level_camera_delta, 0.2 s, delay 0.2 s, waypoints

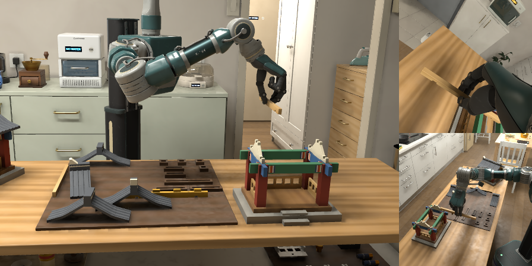R 213 227 1291, -1 100 0, 99 1 12, 5, tips 15 35 124, 23 56 125, 7 55 125, -10 43 56, -22 41 51. Base. Camera 480, 1 25 97, 100 -3 0

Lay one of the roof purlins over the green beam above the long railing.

R507504466499522499495t500513496i500493497m499493496r500500500l501499501 B500500500
